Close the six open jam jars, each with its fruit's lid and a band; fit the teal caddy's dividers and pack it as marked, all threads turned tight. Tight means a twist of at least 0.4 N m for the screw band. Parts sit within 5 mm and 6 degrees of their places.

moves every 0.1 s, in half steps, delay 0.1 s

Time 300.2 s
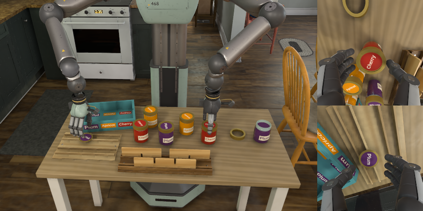C533 R411710520499600496466496406071t500455645i523543647m500543647r477543647e383593575 L556703515501600504487504401082t500551645i523453647m500451647r477454647e610586536

R502504502 L502492502t500498500m500501500
R502514502 L502480502
R504528502 L508468502498498500500t500499500i500499500m500500499r500498500
R504542502e519520485 L522464503498490500500m500499500
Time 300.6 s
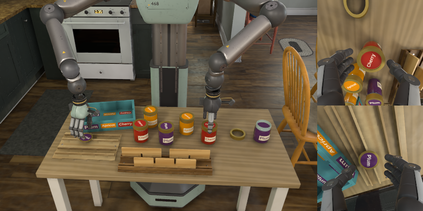C533 R411713520499600496466496406071t500455645i523543647m500543647r477543647e383594574 L556700515500600504487504401082t500550645i523451647m500451647r477452647e610585536

R504544502e521522483 L546468503500482500500t500501500m500499500
R502532502e517518487 L574478502500470500500
R502518504500502500500t500503500i500497500m500497500r500497500 L594490505498462498500
R502504502t500505500i500495500m500495500r500495500 L600496506498460498500
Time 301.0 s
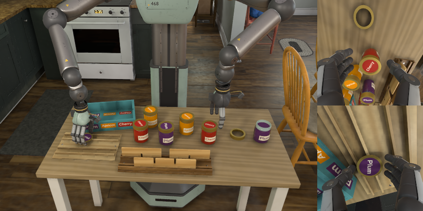C533 R412722520499600497466496406071t500455645i523543647m500543647r477543647e387598572 L568694515500600503504503400083t500551645i523451647m500450646r477451647e620581541

Ri500495500 L600496506498458500500
Rt500505500i500495500m500495500r500495500 L600496504498458500500
Rt500501500i500496500m500495500r500496500 L600498504498458500500e547490551
R500498502i500501500m500500499r500501500 L598498503498460498500
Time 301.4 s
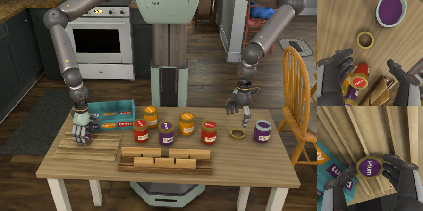C533 R412722521499600497466496406062t500459645i523537647m500538647r477538647e387598572 L590694516500600502535502406083t500551645i523451647m500450646r477451647e634580554

R500496502i500502500m500501500r500502500 L598498503498460498500
R500490502 L596498503498460500500
R500482502t500502500i500499500m500499500r500499500 L584498503498464500500
R500470502i500499500r500499500 L560496503498474500500
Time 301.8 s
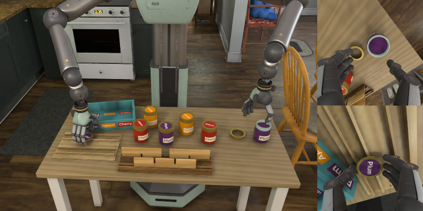C533 R412721521499600497466496406063t500458645i523538647m500539647r477538647e387598572 L612694516500600501562501421083t500551645i523451647m500450646r477451647e643578566

R500466502 L534496502500486500500
R498474502 L512498501
R498484502 L502498502
hold
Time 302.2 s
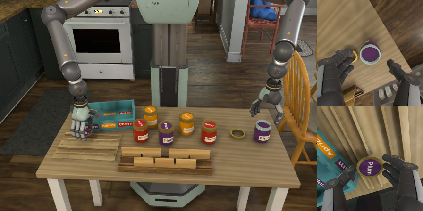C533 R412715521499600497466496406062t500459645i523537647m500539647r477538647e385595574 L618694516499600501569501428083t500551645i523451647m500450646r477451647e646578570

hold
hold
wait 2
R500498504
hold
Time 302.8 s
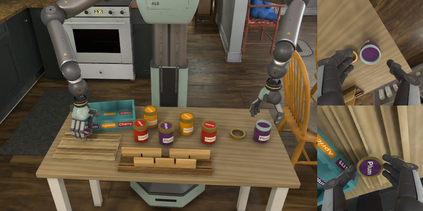C533 R412714521499600497466496406062t500459645i523537647m500539647r477538647e384595574 L618693517500600501569501427083t500551645i523451647m500450646r477451647e646578570

hold
R500500502 L500510500
L500522498
L500536500
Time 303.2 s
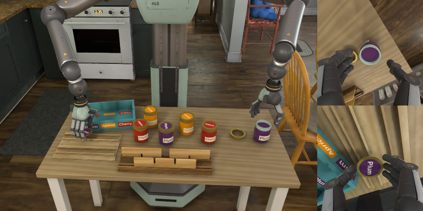C533 R412714521499600497466496406062t500459645i523537647m500539647r477538647e384595574 L618695516500600501569501427083t500551645i523451647m500450646r477451647e645578569

L498542500498500500500t500498500i500501500m500502500r500501500
L498536502t500494500i500505500m500506500r500505500
L500520502t500491500i500508500m500509500r500508500
L500508502t500489500i500511500m500511500r500511500
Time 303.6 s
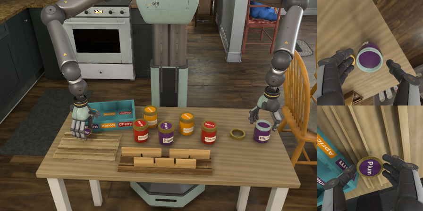C533 R412715521499600497466496406062t500459645i523537647m500539647r477538647e384595574 L618703516500600500569500427077t500548645i523453647m500453646r477453647e643582567

Li500511500m500511500r500512500
Lt500494500i500512500m500512500r500512500
Lt500493500i500512500m500499500r500512500
Li500502500m500502500r500502500
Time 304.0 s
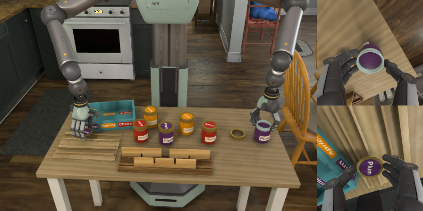C533 R412714521499600497466496406062t500459645i523537647m500539647r477538647e384595574 L618704516500600500569500427060t500540645i523466647m500463647r477467647e643583566

Lt500480496i500506498m500510498r500506498
L498492502t500467490i500512496m500519496r500512496
L498484502t500465488i500516496m500522496r500516496e500490498
L500470502t500464487i500519495m500526495r500519495e504484502
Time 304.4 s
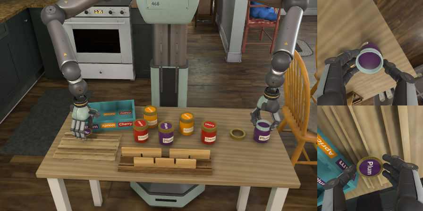C533 R412714521499600497466496406062t500459645i523537647m500539647r477538647e384595574 L618703516500600500569500427057t500536645i523469646m500462646r477469646e643582566

L500462502t500464487e504482502
L498464502e504488504
L498474502
hold
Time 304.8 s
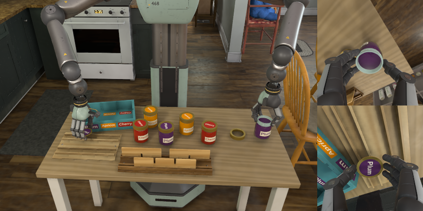C533 R412714521499600497466496406062t500459645i523537647m500539647r477538647e384595574 L618697516500600500569500427056t500536644i523469646m500462647r477469646e645579568

L500494502
hold
hold
L496482504500498498500
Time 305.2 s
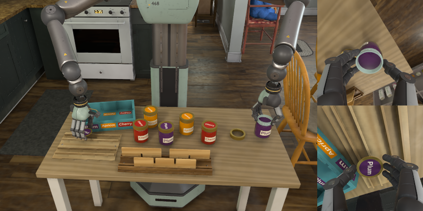C533 R412714521499600497466496406062t500459645i523537647m500539647r477538647e384595574 L618697516500600500569500427056t500536644i523469646m500462647r477469646e645579569

L487470509500496498500
L461466524500490500500
L436472540500484500500
L415484549500478500500
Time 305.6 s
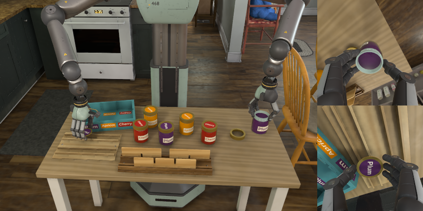C533 R412714521499600497466496406062t500459645i523537647m500539647r477538647e384595574 L613692519500600500573500431056t500536644i523469646m500462647r477469646e646578570

L407496557500476500500
L403502559500474500500e480512469
L407504557500474500500e476512463
L405506559500474502500e466518456
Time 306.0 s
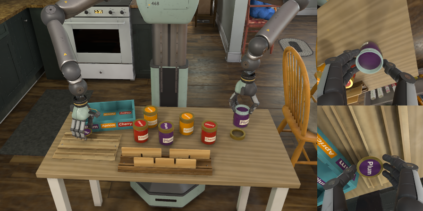C533 R412714521499600497466496406062t500459645i523537647m500539647r477538647e384595574 L593692531501600500584499446056t500536644i523469646m500462647r477469646e644579567

L407506559500474502500e462522454
L407504559500474500500e451528445
L407504557500476500500e441532441
L407504557502476502500e433532440
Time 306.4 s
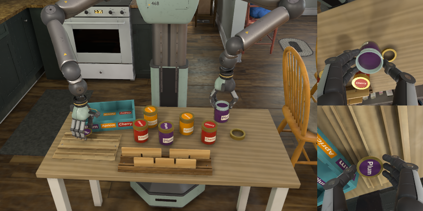C533 R412714521499600497466496406062t500459645i523537647m500539647r477538647e384595574 L572694543501600500593499463056t500536644i523469646m500462647r477469646e636584557

L405504559502474502500
L407504557500474500500
L407506557500474500500
L407506555500474500500
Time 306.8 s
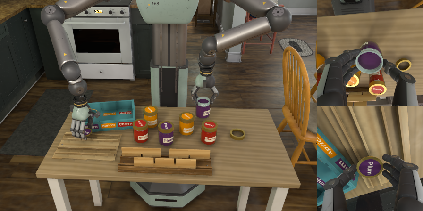C533 R412715521499600497466496406062t500459645i523537647m500539647r477538647e384595574 L551695555500600500598500481056t500536644i523469646m500462647r477469646e620593544

L407504557500474500500e375528449
L409506557500474500500e362514452
L415510553500476500500e364506464
L434520542500480500500e393512484
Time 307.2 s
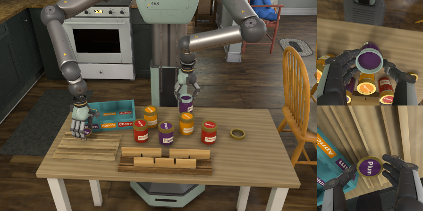C533 R412715521499600497466496406062t500459645i523537647m500539647r477538647e384595574 L531698567500600500600500500056t500536644i523469646m500462647r477469646e593600533

L456526528500486502500e438522503
L481524515500494502500
L500520506t500472492i500514497m500520496r500514497
Lt500490498i500505499m500507499r500505499
